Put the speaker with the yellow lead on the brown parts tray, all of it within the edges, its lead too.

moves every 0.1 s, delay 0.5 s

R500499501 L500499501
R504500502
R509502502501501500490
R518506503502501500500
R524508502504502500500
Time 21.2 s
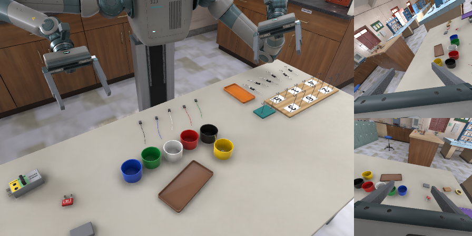C540 R436609394547550427417497444128e333560487 L589599444481537409416542534128e623642550

R528510503504502500500
R532512503505502500490
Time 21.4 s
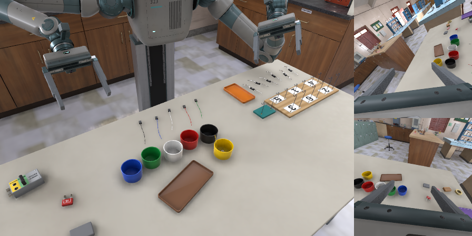C540 R436609394547550427417497444128e333560487 L589599444481537409416542534128e623642550

R538513504505502501500
R545513505506503501490
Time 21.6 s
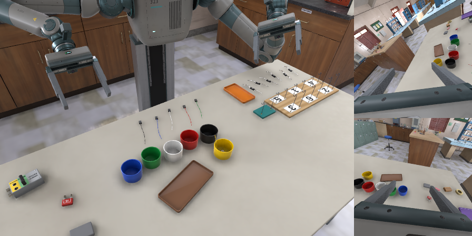C540 R438610394547550427417497445118e333563486 L589598444481537409416542534128e623642550

R552515505507503501500
R559516505508504501490
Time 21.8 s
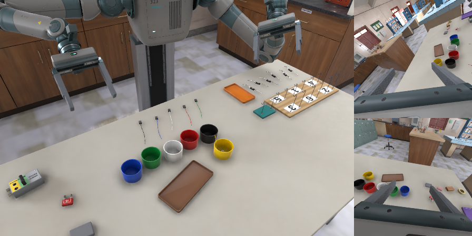C540 R442612394546552428416498445118e334572481 L589599444482537409416542534128e623642550

R563517505508505501500
R565517506509505501490
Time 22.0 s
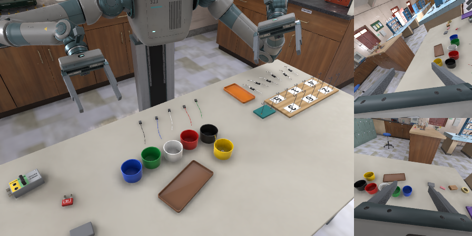C540 R449615395545555429415501447108e341596471 L589598443481537409416542534128e623642549

R565518506509505501500
R564518507509505501491
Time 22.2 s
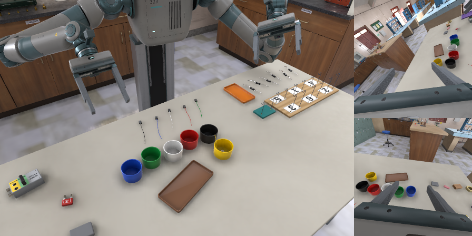C540 R455617395544557430415502448098e346603466 L589598443482537409416542534128e623642549

R563519506508505501500e581520474
R562519506508505501490e578518481
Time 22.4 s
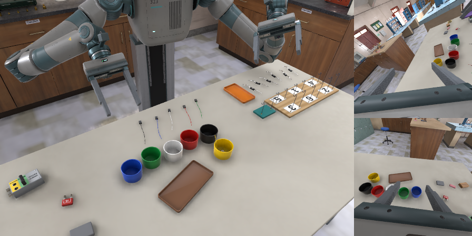C540 R465620396542561433413504450088e358614456 L589599443482537409416542534128e623642549

R561521506508505501500e575516487
R561522506508505501492e571512491
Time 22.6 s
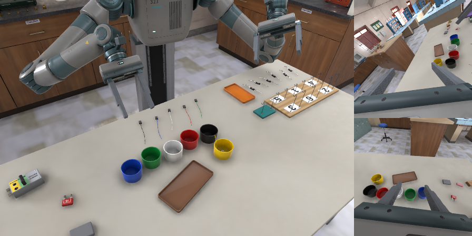C540 R477623396539565435412506453078e373620447 L590599443482537409416542534128e623642550

R560524506508505501500e568511495
R560525505507505501494e566509499
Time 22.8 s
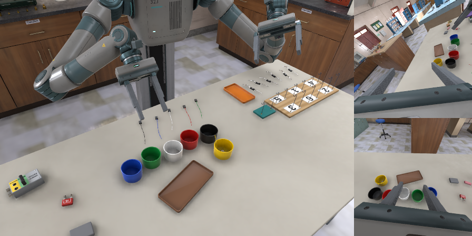C540 R491627397536569438410508457069e395626439 L590599444482537409416542534128e623642550

R559527505507505501500e563509503
R558529506507505501500
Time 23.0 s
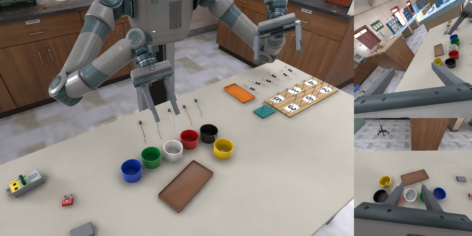C540 R499630398535572440409510459059e401628437 L590599444482537409416542534128e623642550

R554529505507505501500
R549528505506505501500
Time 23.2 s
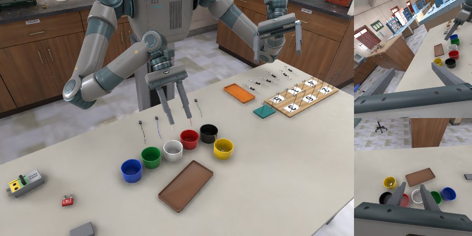C540 R509634399532575442408511463051e414630435 L590599444482537409416542534128e623642550

R539523504505504500500
R528517503503502500500
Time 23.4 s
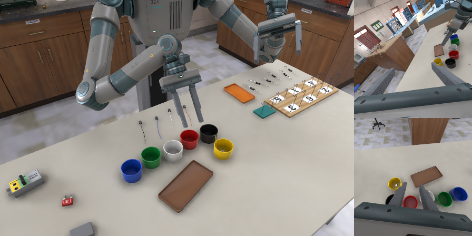C540 R520639400530578445407511466045e425631435 L590599444482537409416542534128e623642550

R515510501
hold
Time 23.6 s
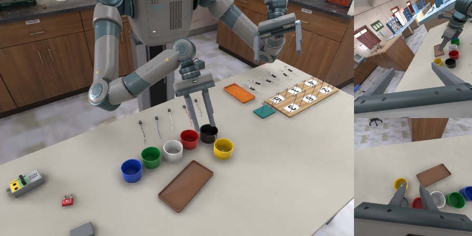C540 R530644400527581448406512469045e436633435 L590599444482537409416542534128e623642550

hold
hold
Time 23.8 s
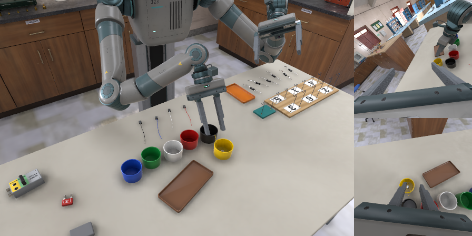C540 R539649401525583450405512473045e445633437 L590599444482537409416542534128e623642550

hold
L499499501
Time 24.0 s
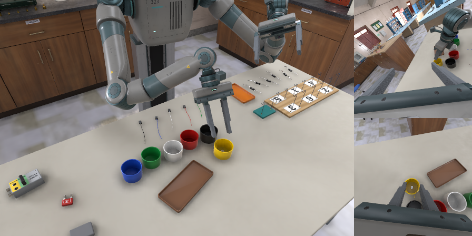C540 R544652402524584451404512474045e451634438 L590599444481537409416542534128e623642550

hold
R498498501
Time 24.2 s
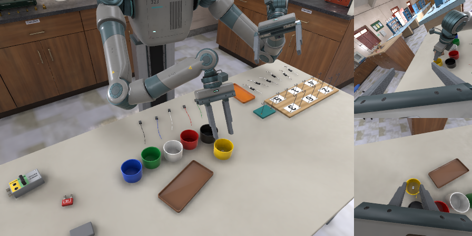C540 R545653401524584451404512474045e452634438 L590599444481537409416542534128e623642550

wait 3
R499500500502500501495
R500502499505500503486
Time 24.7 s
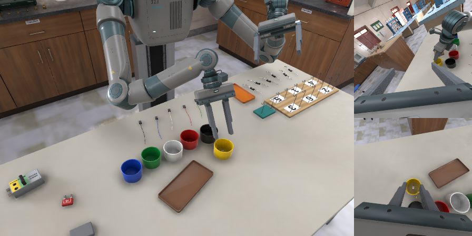C540 R545653401524584451404513474045e452634438 L590599444481537409416542534128e623642550

R501506498509499507500
R502509496512498510491
R502511496514497511500
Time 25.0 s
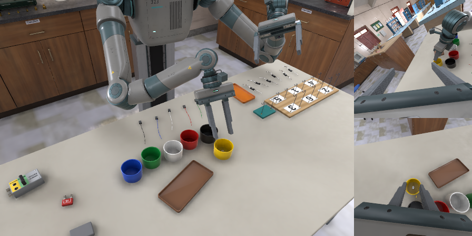C540 R544653402524584451404513474045e452634438 L590599444481537409416542534128e623642550

R502512496515497511496
R501515496512498509500
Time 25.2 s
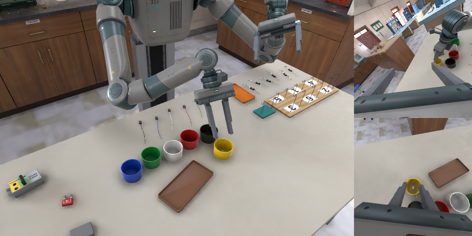C540 R544653402524584452404513474040e452634438 L590599444481537409416542534128e623642550

R501519497509499507500
R500524497505499504500
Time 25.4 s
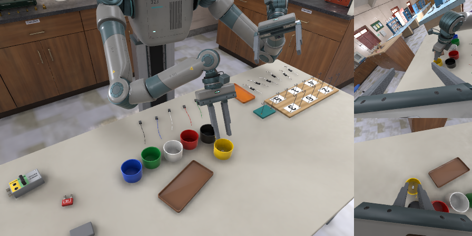C540 R545654401521587456404511474031e454632438 L590599444481537409416542534128e623642550

R500526498
R499525498e501512507
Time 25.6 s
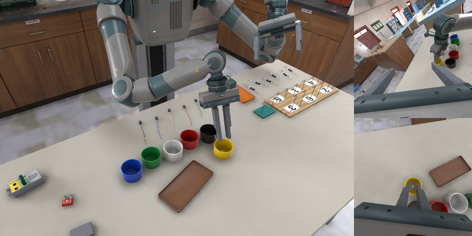C540 R545656400516592463404506473022e458629437 L590599444481537409416542534128e623642550

R499520499
R499514499
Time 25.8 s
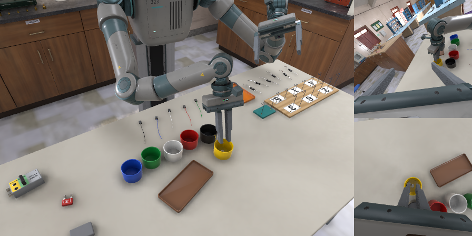C540 R546658399511595471404502472018e462626437 L590599444481537409416542534128e623642550

R499508500
hold
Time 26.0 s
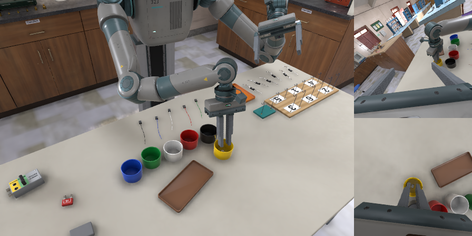C540 R546664399507597476404500472018e464626438 L590599444481537409416542534128e623642550

hold
hold
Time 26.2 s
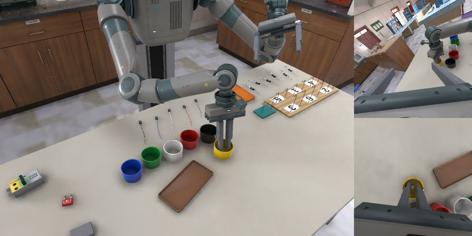C540 R546667398507597476404500472018e464627438 L590599444481537409416542534128e623642550

R499499501500500500490
hold
